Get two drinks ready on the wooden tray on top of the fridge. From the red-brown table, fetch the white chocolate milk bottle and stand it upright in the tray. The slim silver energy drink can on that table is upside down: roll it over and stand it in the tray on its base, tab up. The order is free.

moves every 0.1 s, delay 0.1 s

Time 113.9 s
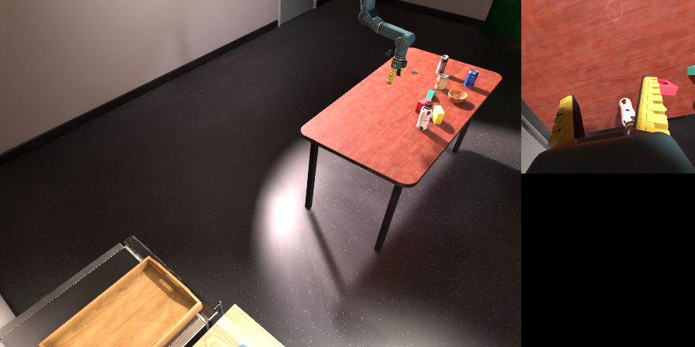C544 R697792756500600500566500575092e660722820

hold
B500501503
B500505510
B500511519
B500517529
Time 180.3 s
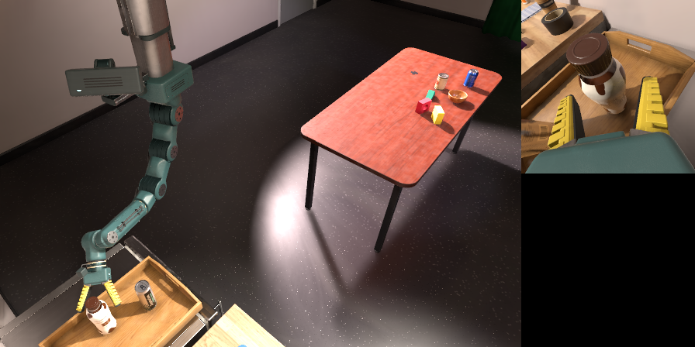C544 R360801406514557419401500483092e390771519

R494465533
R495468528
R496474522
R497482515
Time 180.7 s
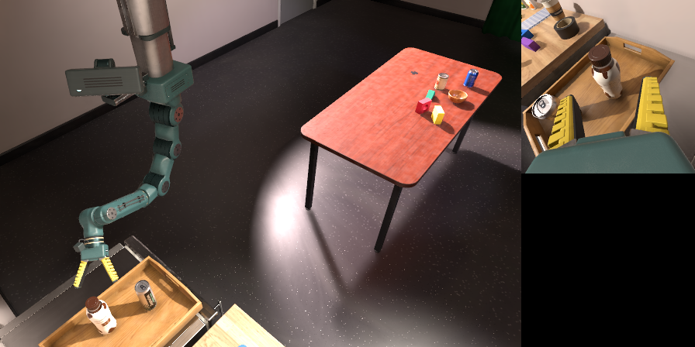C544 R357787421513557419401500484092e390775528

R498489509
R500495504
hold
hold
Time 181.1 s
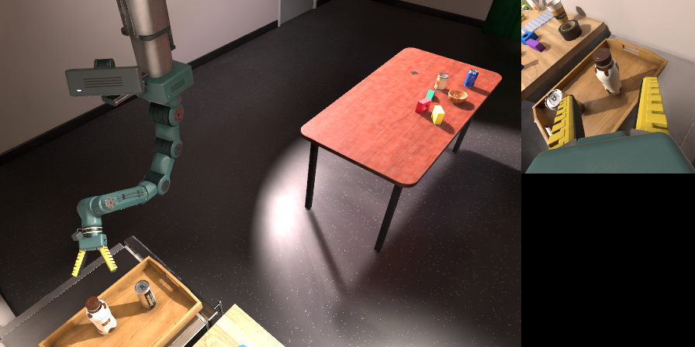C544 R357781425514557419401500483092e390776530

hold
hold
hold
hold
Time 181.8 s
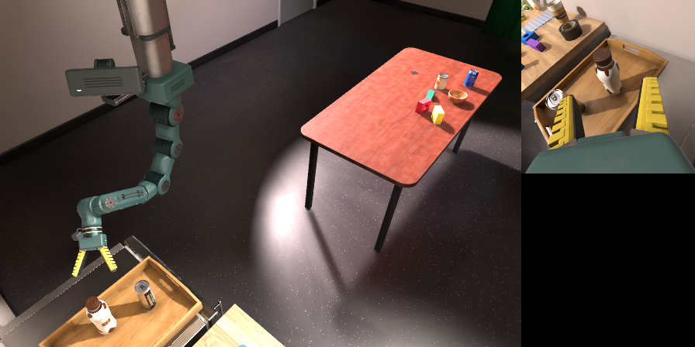C544 R357781425514557419401500483092e390776530

done
